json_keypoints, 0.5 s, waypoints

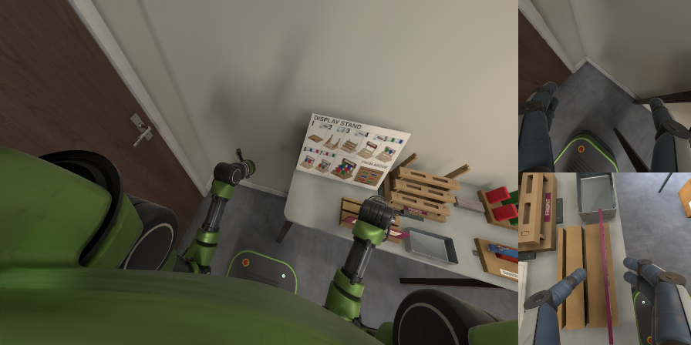R 417 -381 119, -2 -54 -84, -100 3 0, 53, tips 0 -36 146, 12 35 147, -12 35 147. L 501 229 111, 47 33 -82, 57 -82 0, 126, tips 0 75 145, 12 -74 147, -12 -74 147. Base. Camera 97 20 808, 49 15 -86, 30 -95 0
{"right": {"points": [418.5, -315.7, 220.3, 453.0, -381.7, 119.3, 380.0, -379.7, 119.5], "thumb": [0.0, -35.5, 145.8], "index": [11.5, 34.5, 146.8], "middle": [-11.5, 34.7, 146.7]}, "left": {"points": [444.4, 189.5, 209.9, 542.2, 168.6, 111.3, 458.8, 288.6, 111.4], "thumb": [0.0, 75.2, 145.4], "index": [11.5, -74.1, 146.5], "middle": [-11.5, -74.1, 146.5]}, "base": [0.0, 0.0, 0.000]}

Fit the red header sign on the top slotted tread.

{"right": {"points": [418.6, -327.0, 192.3, 440.2, -390.9, 90.3, 393.4, -389.8, 90.5], "thumb": [0.0, -22.5, 145.8], "index": [11.5, 20.3, 146.9], "middle": [-11.5, 20.5, 146.8]}, "left": {"points": [444.8, 188.6, 210.3, 542.3, 167.7, 111.4, 458.8, 287.6, 111.7]}, "base": [0.2, -0.2, 0.000]}
